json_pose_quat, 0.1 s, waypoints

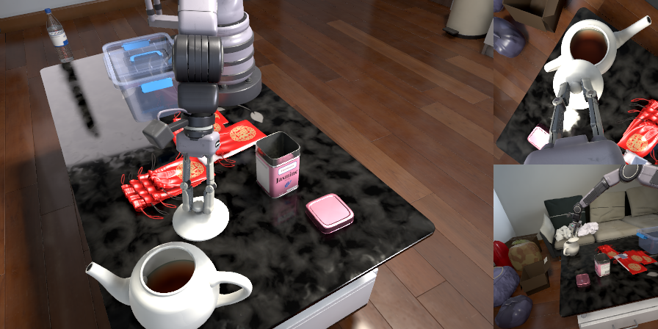R 622 205 627, 40 4 -92, 12 -99 0, 18. Camera 944 410 1026, -70 -27 -67, -32 95 -5
{"arm": {"position": [0.622, 0.205, 0.627], "rotation": [0.011, -0.977, -0.057, -0.203], "gripper": 0.018}}

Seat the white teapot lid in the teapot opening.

{"arm": {"position": [0.652, 0.194, 0.626], "rotation": [0.006, -0.978, -0.038, -0.205], "gripper": 0.008}}
